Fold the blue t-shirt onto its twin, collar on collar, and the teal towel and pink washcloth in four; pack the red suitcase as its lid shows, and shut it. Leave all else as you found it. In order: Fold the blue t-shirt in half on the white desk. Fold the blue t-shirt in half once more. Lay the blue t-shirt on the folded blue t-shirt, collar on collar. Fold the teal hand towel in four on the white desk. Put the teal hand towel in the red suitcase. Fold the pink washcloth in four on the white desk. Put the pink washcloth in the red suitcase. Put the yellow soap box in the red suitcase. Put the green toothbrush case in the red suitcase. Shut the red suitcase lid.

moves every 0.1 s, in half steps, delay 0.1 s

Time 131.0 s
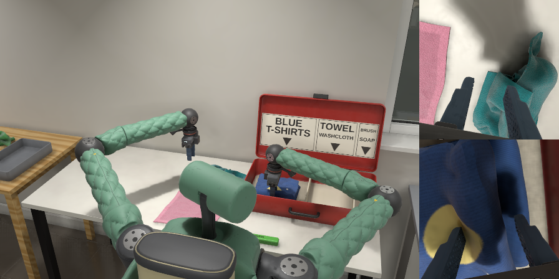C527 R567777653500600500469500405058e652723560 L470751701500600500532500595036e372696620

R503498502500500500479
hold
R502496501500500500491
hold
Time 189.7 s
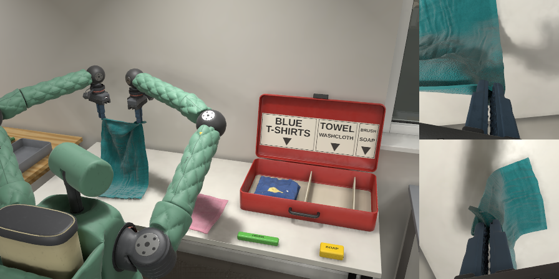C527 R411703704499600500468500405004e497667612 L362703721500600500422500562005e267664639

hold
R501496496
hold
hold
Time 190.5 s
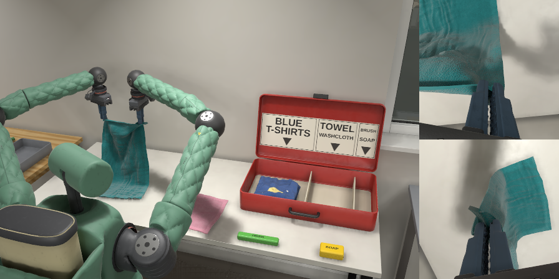C527 R413707710499600500468500405004e495669614 L363707726500600499421500562005e270666641

R513530532 L513528532
R514530531 L513528532e536512529
R514528531 L513530532
R513530532 L513530532
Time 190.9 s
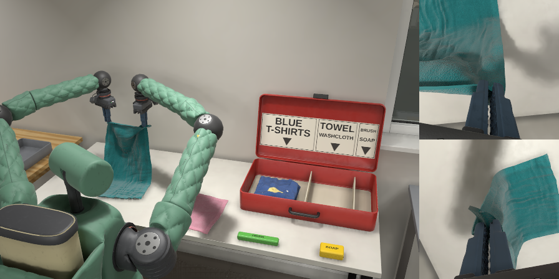C527 R415714717499600500468500405004e494674617 L366714733500600500422500562005e274668645

R514532535 L512532534
R514532535e466532525 L512532534
R515532534 L512530534
R514530531 L513528532e541518528
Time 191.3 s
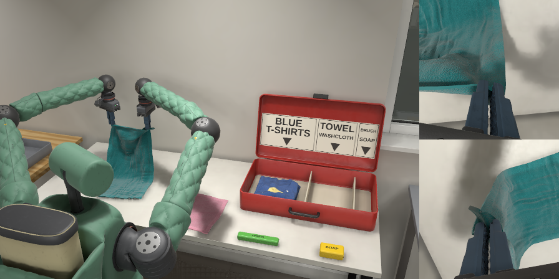C527 R418721725499600500468500405004e490678620 L368721741500600499422500562005e279671650

R513530532 L515528534
R515530534 L515530534
R513532532 L512532534
R513532532 L512530534
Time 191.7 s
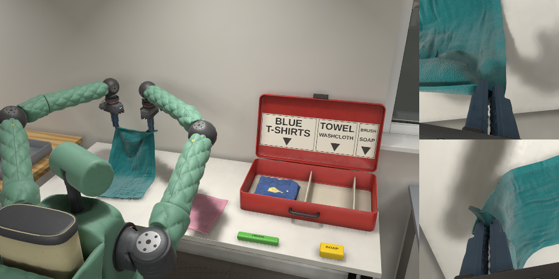C527 R420728732499600500468499405004e487684623 L371728748500600499422500562005e285674654

R512530534 L512532534
R513528532 L512528531e547524528
R511524526 L509522524
R510514517 L508514516
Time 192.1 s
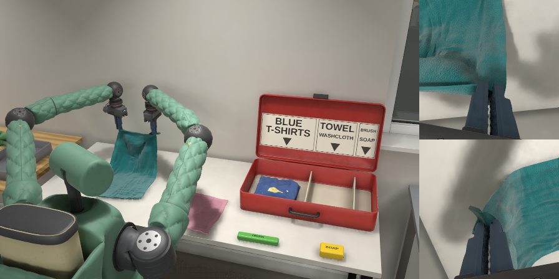C527 R423735739499600500468499405004e482689626 L373735755500600499422500562005e291677657

R505506506 L504506508
hold
hold
hold
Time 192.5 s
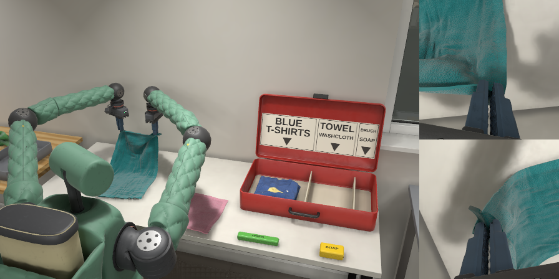C527 R423736741500600500468500405004e482690627 L374736757500600500422500562005e292678658

hold
hold
hold
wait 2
R502494494 L499494494
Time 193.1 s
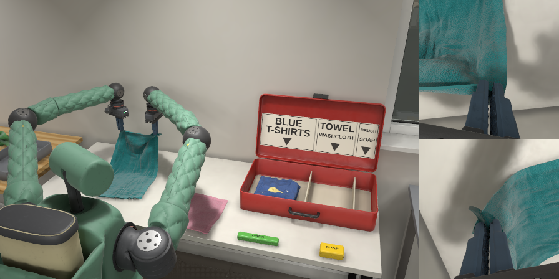C527 R423736741500600500468500405004e482690627 L374736757500600500422500562005e292678658

Re476510509
hold
R501496496
L501496498
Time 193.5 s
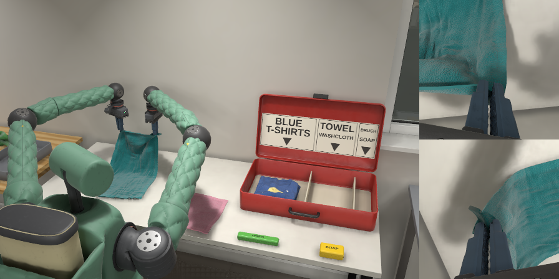C527 R423736740499600500468500405004e482689627 L374736756500600500422500562005e292678658

hold
L501494496
R498496489500502500500 L497494488
R496494479500504500500 L492492477502498501500
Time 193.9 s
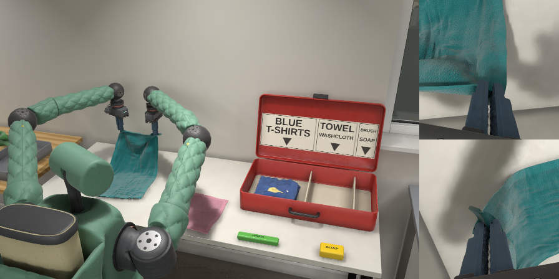C527 R423736740499600500468500405004e482689627 L374736756500600500422500562005e291677658

R492492467501506498500 L489490462502494501500
R488492456501508498500 L486488449500492500500e477498490
R488492453500510500500 L485488446500494500500
R488494453499510502500e510500497 L482488447500494500500
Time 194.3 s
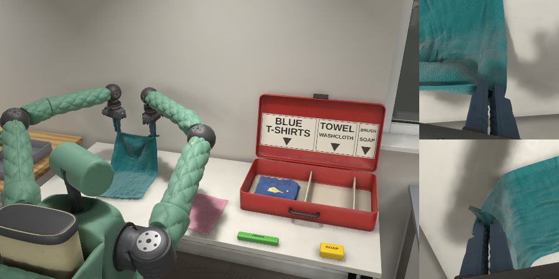C527 R420735732500600500463501407004e488686624 L371734747500600500419500559005e283675654

R488498453500510500500e511498496 L484492445500492500500
R486500452498510499500e511502496 L484494445500492500500
R486502452498510499500e510504497 L484500445500492500500
R488506453500510500500e511506498 L484502445500492500500
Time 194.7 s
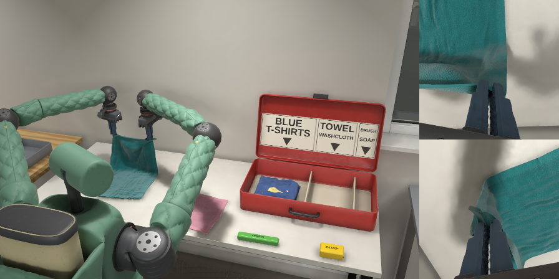C527 R417736723501600500456500410004e494683621 L367734736500600501416500554005e274674649

R488510453500510500500e511508498 L485508446499492502500
R488512453499510502500e511510498 L487510448499492502500
R489514454499510502500 L487512448500492500500
R486516455500510500500 L486514449500492500500
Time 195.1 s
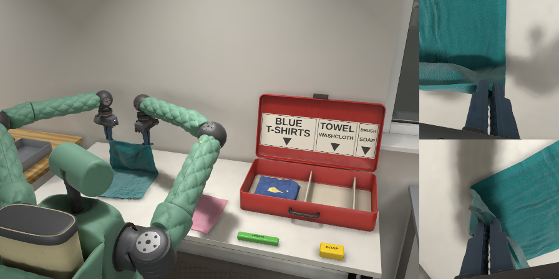C527 R414739714500600500450500413004e499682619 L364737726499600501413499549005e266675644

R486516455500510500500 L484516448500492500500e474514491
R486518455500510500500 L484516448500494500500e477510490
R488518456500510500500 L486516449498494499500e477512490
R488520456500510500500 L487520450498492499500e479516492
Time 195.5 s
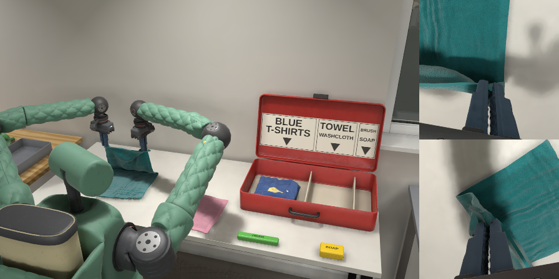C527 R411743705501600500444501417004e503682617 L360741716500600501411499545005e259677640

R488520459499510502500 L486524452500492500500e480518493
R488524459499510502500 L489524452499492502500e480518493
R490526460500508500500 L488526453499494502500e482518494
R490528460500508500500 L488528456500494500500e478532496
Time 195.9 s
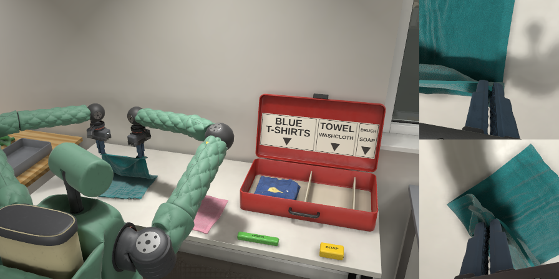C527 R409749697500600500439500421004e505682616 L358747706499600500408499540005e253680636

R489530462500508500500 L488530456500494500500e474548501
R489532462500510500500 L488534456500494500500
R489532464500510500500 L488534459500494500500
R492532464500508500500 L490534460500494500500
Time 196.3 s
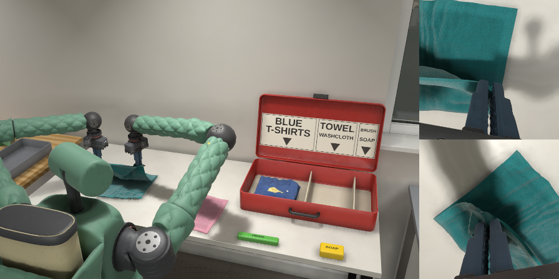C527 R406756690501600500434501425004e507684615 L355754698500600501407499536005e246687634

R492532464499508502500e498516506 L488534459498494499500
R491532466499510502500 L490536460498492499500
R490534467500510500500 L489538462
R490536467500506500500 L491538466500496500500e490518497
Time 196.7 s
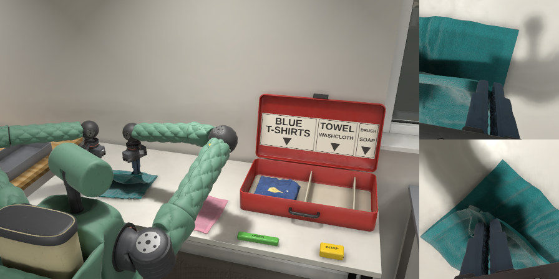C527 R404763683500600500430500429004e508685615 L352762690500600500405500532005e241692631

R491538468500506500500 L492540467500496500500e491518498
R493540470500506500500 L492542467500494500500e490530500
R493542472500508500500 L492544467499494502500e488546503
R492544471500508500500 L493546470
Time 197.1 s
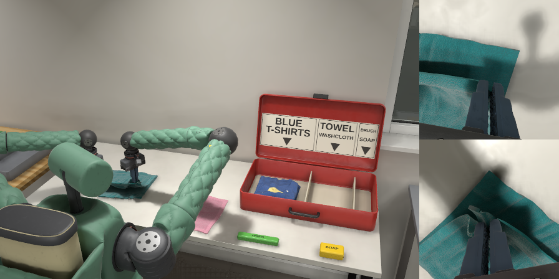C527 R402772677500600500427500432004e509688616 L351772684500600500404500528005e238698630

R492542474 L493546472500496500500
R493542472 L494544475
R496534479500502500500 L496536479
R498526486e490518510 L496526485
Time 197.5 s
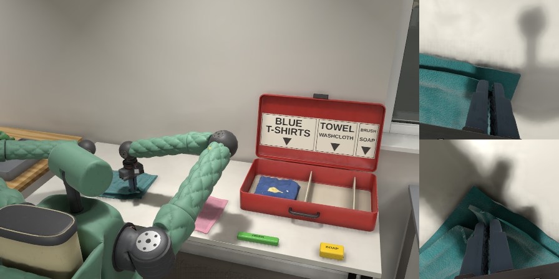C527 R400781673501600500425500433004e509692617 L349781679500600500404500527005e236703629

R499514492 L497512490
L499502494
hold
R502498497
hold
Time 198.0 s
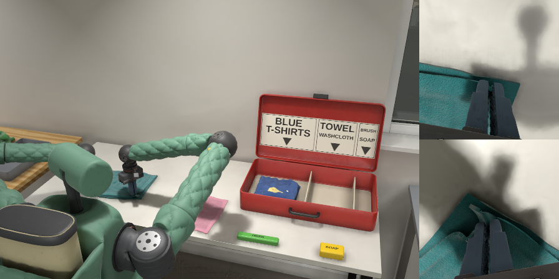C527 R400783672501600500425500434004e508692617 L349783678500600500404500527005e235704629

hold
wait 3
R500496500
hold
hold
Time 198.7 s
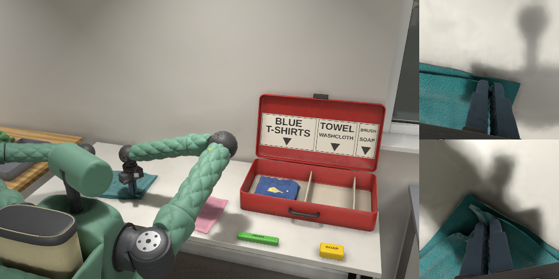C527 R400783672500600500425500434004e508692618 L349783678500600500404500527005e235704629

hold
R502498497
R504500495 L500498497
R504500495 L500500497
R502500494 L498500496
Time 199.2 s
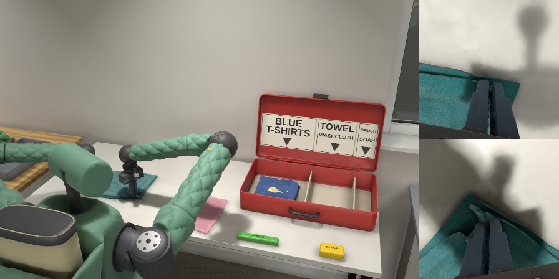C527 R400784672500600500425500434004e509692617 L348784678500600500404500527005e235705629

R502500494 L498500496
R502500494502500501500
hold
L502498497
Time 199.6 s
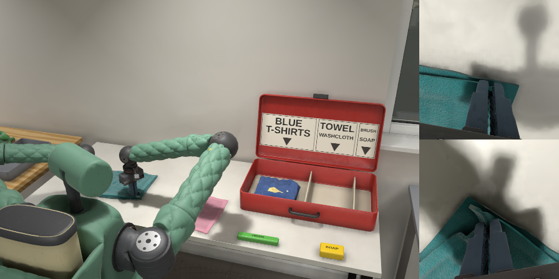C527 R401784671500600500425500433004e509692617 L348784678500600500404500527005e235705628

hold
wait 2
L500496497
R501496498500500500532 L500496497502500501531
R501494498 L501494498
